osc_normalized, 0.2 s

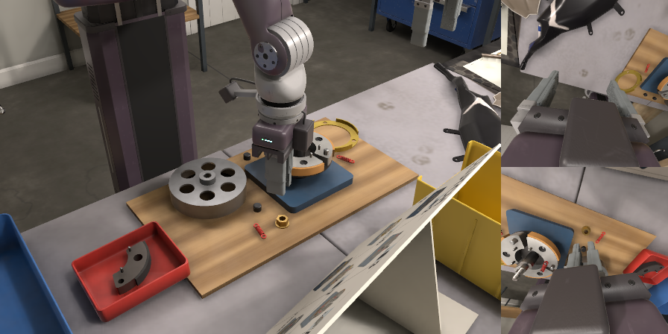R 509 -38 88, 0 0 -100, 55 -84 0, 14. L 403 400 193, 1 1 -100, 18 -98 -1, 94. Base. Camera 1022 -412 596, -68 42 -60, 54 84 -2

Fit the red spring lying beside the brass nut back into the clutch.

[0.061, -0.142, -0.133, 0.006, -0.006, -0.590, 0.70, 0.000, 0.000, 0.000, 0.000, 0.000, 0.000, -1.00, 0.000, 0.000, 0.000]
